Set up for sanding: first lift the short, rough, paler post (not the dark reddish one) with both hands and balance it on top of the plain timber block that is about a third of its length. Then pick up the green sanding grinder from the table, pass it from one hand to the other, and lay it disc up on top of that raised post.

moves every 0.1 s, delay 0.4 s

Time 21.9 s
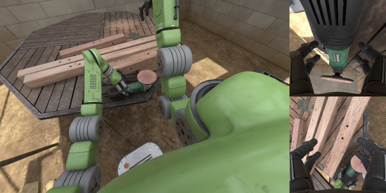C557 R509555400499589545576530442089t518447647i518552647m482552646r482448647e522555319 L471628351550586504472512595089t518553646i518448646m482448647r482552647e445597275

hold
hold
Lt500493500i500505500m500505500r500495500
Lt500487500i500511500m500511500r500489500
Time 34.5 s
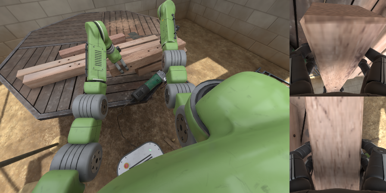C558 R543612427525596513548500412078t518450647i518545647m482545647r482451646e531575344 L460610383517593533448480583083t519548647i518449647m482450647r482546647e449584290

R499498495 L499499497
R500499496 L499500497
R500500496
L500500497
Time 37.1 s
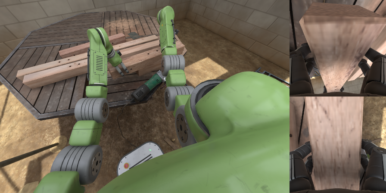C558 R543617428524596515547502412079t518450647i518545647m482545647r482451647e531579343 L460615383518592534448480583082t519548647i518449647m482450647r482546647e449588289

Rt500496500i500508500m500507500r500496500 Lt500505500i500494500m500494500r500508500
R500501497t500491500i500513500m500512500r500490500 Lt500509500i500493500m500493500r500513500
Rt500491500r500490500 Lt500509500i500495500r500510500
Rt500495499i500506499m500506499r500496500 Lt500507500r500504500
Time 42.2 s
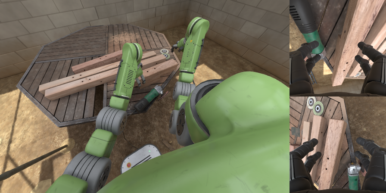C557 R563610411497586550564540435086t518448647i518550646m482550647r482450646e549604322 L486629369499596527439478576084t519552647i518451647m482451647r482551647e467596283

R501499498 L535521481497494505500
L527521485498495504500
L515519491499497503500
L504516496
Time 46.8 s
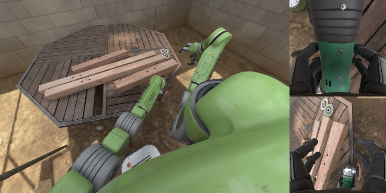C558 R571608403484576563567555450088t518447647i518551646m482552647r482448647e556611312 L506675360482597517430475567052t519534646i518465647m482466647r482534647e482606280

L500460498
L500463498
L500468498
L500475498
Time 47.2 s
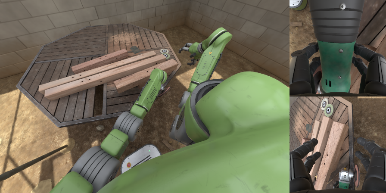C557 R571608403484576563567555450088t518447647i518551646m482552647r482448647e556612312 L507661360482597518430475567052t519534646i518465647m482466647r482533647e481604279

L500479498
hold
hold
hold
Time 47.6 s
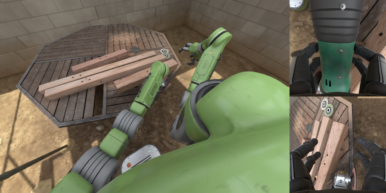C557 R571608403484576563567555450088t518447647i518551646m482552647r482448647e556612312 L507650360482597518430475567052t519533646i518465647m482466647r482533646e482600280

hold
L496490497498499497500
L491488498497498494500
R498498497 L486485499495496492500
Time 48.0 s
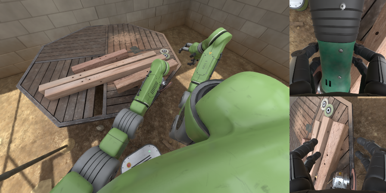C557 R571608403484576563567555450088t518447647i518551646m482552647r482448647e556612312 L507647360482597518430475567052t519533646i518465647m482466647r482533646e482598280

R495497496501499500500 L482485498493495490500
R483494492502499501500 L478483498492494487500
R470491487504499502500 L475482498492493485500
R460488483505499503500 L474481498491493484500
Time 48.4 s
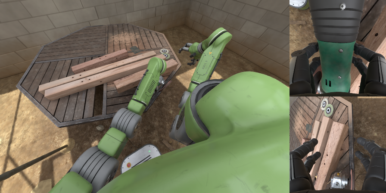C557 R571608403484576563567555450088t518447647i518551646m482552647r482448647e556612312 L504646360487598515428480566052t519533646i518465647m482466647r482533646e480598281

R455487480505498504500 L474481498491493484500
R451487478506497505500 L475482498491493485500
R449489477506497505500 L476482498491493485500
R449491475506498505500 L477483498491493486500
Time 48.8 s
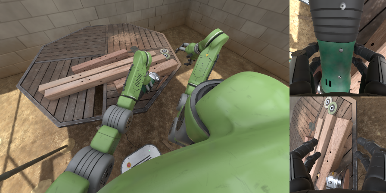C558 R563606400482573565567558453088t518447647i518551646m482552647r482448647e553614310 L496642360506600505420502560052t519534646i518465647m482466647r482534646e471597284

R449493472506498505500 L477484498492493487500
R449496470506497505500 L479484498492494487500
R450499468506497504500 L480484498493495488500
R452502466506497504500 L481485498493495489500
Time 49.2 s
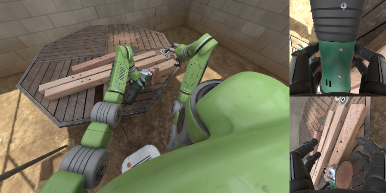C557 R543601393476566571564566460088t518447647i518551646m482552647r482448647e546619303 L487637360528596494418527550052t519534646i518466647m482466647r482534646e460595288

R453505464507497505500 L482487498493495490500
R455509462506497505500 L484487497494495491500
R457512460506497505500 L485488497494495492500
R460514459506497505500 L486488497495496493500
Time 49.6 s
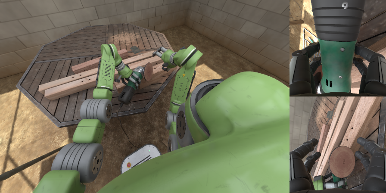C557 R522600381470558576561573468088t518447647i518551646m482552647r482448647e538626293 L479633360546588488421547540052t519535646i518467647m482467647r482535646e451592291

R462516458506497505500e514510442 L488489498495497494500e489488504
R463519457506497504500e527501439 L492490498496498496500e492489504
R465520456506498504500e541492445 L495491497497498498500e495490503
R466521456506498504500e554486459 L497493497e498492502
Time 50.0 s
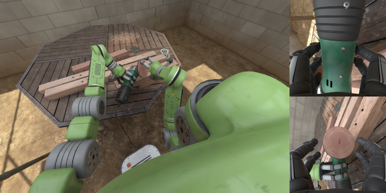C557 R503604366464549579557579477088t518447647i518551646m482552647r482448647e534635274 L474630360558580484426560530052t518536647i518468647m482468646r482535646e444590293

R467521457506497504500e559483480 Le499493502
R470521461505497504500e551488501 Le500493502
R475518466504498504500 Le500491502
R480512473503498503500
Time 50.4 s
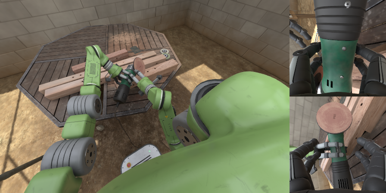C557 R488612349459540582553583485088t518447647i518551646m482552647r482448647e545636251 L471629361564575484429566526052t518537647i518469647m482469646r482536646e440589294

R486508480503498502500
R492504488
R497501493
hold
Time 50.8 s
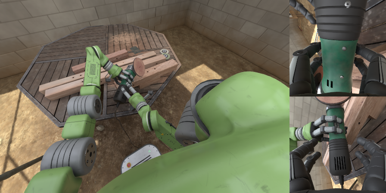C557 R477620335455533583549587492088t518447647i518551646m482552647r482448647e566631249 L471629361564575484429566526052t518537647i518469647m482469646r482536646e440589294

hold
hold
hold
L499493497
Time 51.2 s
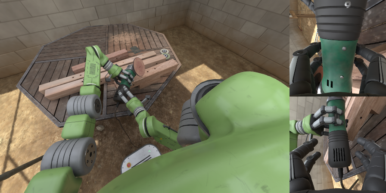C557 R474622332453531583548587495088t518447647i518551646m482552647r482448647e570632254 L471629361564575484429566526052t518537647i518469647m482469646r482536646e440589294

R500500497
L499493496
hold
L499493497498501500500
hold
R498500500
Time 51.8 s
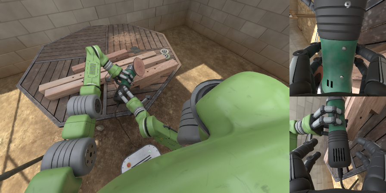C557 R474622332453531583548587495088t518447647i518551646m482552647r482448647e570632254 L471629361564575484429566526052t518537647i518469647m482469646r482536646e440589294

R496502505501500499500
R492504510501499498500
R489506515501498497500
R488507519501498497500
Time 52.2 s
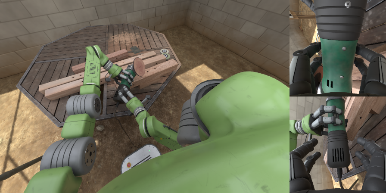C557 R474622332453531583548587495088t518447647i518551646m482552647r482448647e570632254 L471629360564575483430566526052t518537647i518469647m482469646r482536646e440588294

R488507521501499498500
R489507518
R491505514501500500500
R492504511
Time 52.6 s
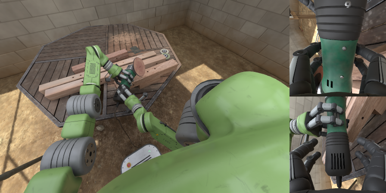C557 R471625338453532582551586496088t518447647i518551646m482552647r482448647e564634252 L471629360564575483430566526052t518537647i518469647m482469646r482536646e440588294

R494503508
R495502505
R496501503
R498500501
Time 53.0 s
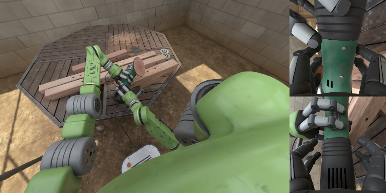C557 R466628346453531583552585497088t518447647i518551646m482552647r482448647e556637253 L471629360564575483430566526052t518537647i518469647m482469646r482536646e440588294

R499499499
R500499498
hold
hold
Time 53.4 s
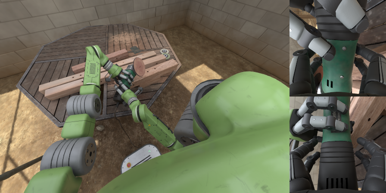C557 R464629349453531583552585497088t518447647i518551646m482552647r482448647e552638255 L471629360564575483430566526052t518537647i518469647m482469646r482536646e440588294

Rt500506500i500494500m500495500r500506500
Rt500512500i500488500m500489500r500511500
Rt500512500i500488500m500488500r500512500
Ri500488500m500488500r500512500
Rt500504500i500488500m500488500r500512500
Rt500505500i500488500m500488500r500512500
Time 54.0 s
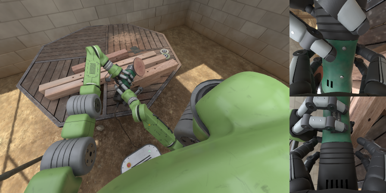C557 R464629349453531583552585497085t518449647i518550646m482551647r482449647e552638255 L471629360564575483430566526052t518537647i518469647m482469646r482536646e440588294

Rt500501500i500499500m500499500r500501500
Rt500510498i500486497m500488497r500515497
Rt500520496i500473492m500474492r500529492
Rt500526494i500464488m500465488r500537488
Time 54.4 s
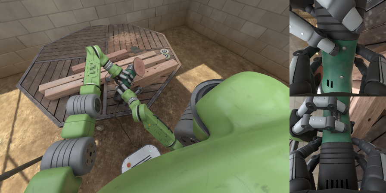C557 R464629349453531583552585497060t518460647i518537647m482536647r482462647e552638255 L471629360564575483430566526052t518537647i518469647m482469646r482536646e440588294

hold
Rm500467489 L498494497499500501500
hold
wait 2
L500498497501500500500t500487497i500518495m500517495r500480496
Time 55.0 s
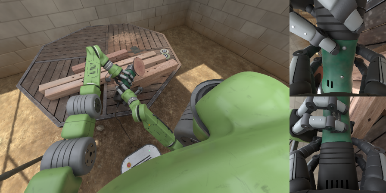C557 R464629349453531583552585497056t518463646i518535646m482533646r482465646e552638255 L471629360564575483430566526052t518537647i518469647m482469646r482536646e440588294

Lt500501500i500501500m500501500r500499500
Li500499500m500499500r500500501
Lt499500500i500498500m500498500r500499500
Lt500499500i500497500m500497500r500498500
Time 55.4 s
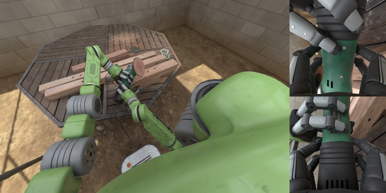C557 R464629349453531583552585497056t518463646i518535646m482534646r482465646e552638255 L471629360564575483430566525053t518537647i518469647m482469646r482536646e440588294

Lt500499500i500496500m500497500r500498499
Rt500521494m500464488r500532489 Li500496500m500496500
Lt500498499
Li500506499m500505500
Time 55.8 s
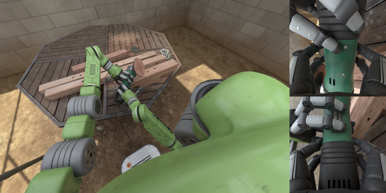C557 R464630349453531583552586497056t518465646i518537647m482535646r482467646e552638254 L471629360565574484430567526060t518543647i518467647m482468646r482543647e440589293

Rr500530490 Lt500493499i500512498m500511499r500490499
Lt500489499i500517496m500516497r500484498
Lt500492500i500510498m500509498r500488499
Lt500495500i500505499m500503499r500492499
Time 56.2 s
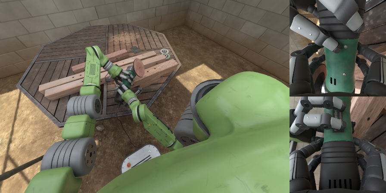C557 R464630349453531582551586497056t518466646i518538647m482536646r482468646e552638254 L471629360565574483430567526065t518545647i518464647m482465646r482545647e440589294

L499497497t500497500i500503500m500501500r500494500
Lt500498500i500501500m500499500r500496500
Li500501500m500498500r500497500
Lt500499500i500500499m500498500r500498500
Li500499500
Lt500499500r500499500
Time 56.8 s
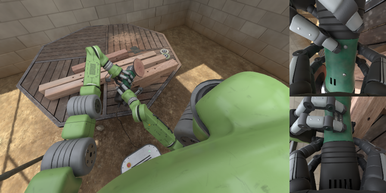C557 R464630349453531582551586497056t518466646i518538647m482536646r482468646e552638254 L471629360564575483430566525058t518544647i518469646m482471646r482544647e440589294

Lt500499500r500499500
Lt500500499r500499500
Lt500501500i500499500m500499500r500501500
Lt500502500i500498500m500498500r500501500
Ri500461487r500531490 Lt500502500i500497500m500497500r500502500
Lt500505500i500493500m500492500r500505500
Lt500512500i500482501m500481501r500511500
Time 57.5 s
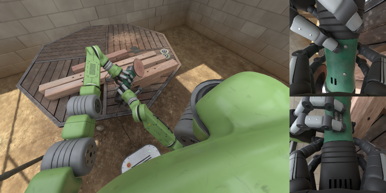C557 R464630349453532582551586497056t518466646i518538647m482536646r482468645e552638254 L471629360564575483430566526062t518546646i518468646m482469646r482546647e440589294

Lt500512500i500479500m500479500r500514499
Lt500506500m500484500r500507499
Lt500499500r500501500
Lt500496500r500496500
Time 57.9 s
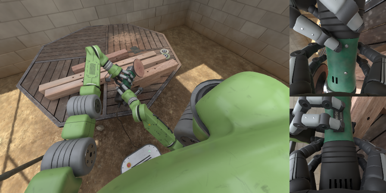C557 R464630349453532582551586496056t518467646i518539647m482537646r482468645e552638254 L471628360564575483430566526071t518550647i518463646m482464646r482551647e440589294

L499497497t500497500i500499500r500496500
L492490499
L485481501500500501500
L477471503502501503500
L473466503504501506500
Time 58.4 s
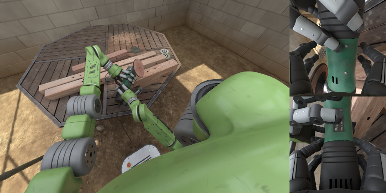C557 R464630349453532582551586496056t518467646i518539647m482537646r482469645e552638255 L471629360564575483429566526097t518557647i518445646m482445647r482559647e440589294

L471464502507501511500
L472466499509502515500
R502494500501501497500 L472474494509502517500
R504493503500503496500 L471483488509502517500
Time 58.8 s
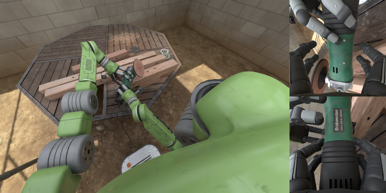C557 R464630349453532582551586496056t518467646i518539647m482537646r482469645e551638254 L465622362563576484429565526096t518556647i518444646m482445647r482556647e438582295

R506492508498505494500 L471491484509502517500
R508492512497507492500 L471494482510502517500
R510492517495509490500 L471496481510502517500
R512491520494511489500 L471496481509503517500
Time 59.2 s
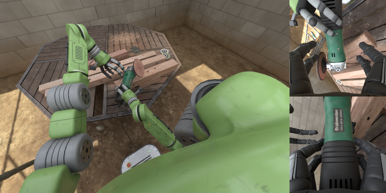C557 R465630350453533582552585495056t518467646i518539647m482537646r482469645e551638255 L453609363547588492419547534096t518556647i518444646m482444647r482556647e436571293

R512489521493512488500 L473496482508503516500
R513489522493512487500e479496518 L475497483508502515500e504508477
R513490523492512487500e465488531 L477497484507501514500
R513490523492513487500 L479497485507501512500
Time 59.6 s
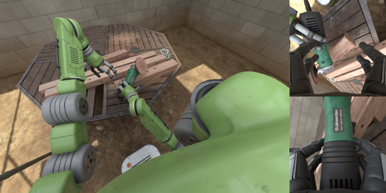C557 R468630356465542583559579485056t518467646i518539647m482537646r482469645e544638260 L440607358525597505411521541096t518556647i518444646m482444647r482556647e438573283

R513490523492513487500 L482498487506502511500
R513486521492513487500 L484498489505502509500
R513485522492513487500 L487497490504501508500
R512487522492513488500 L489498491503500507500
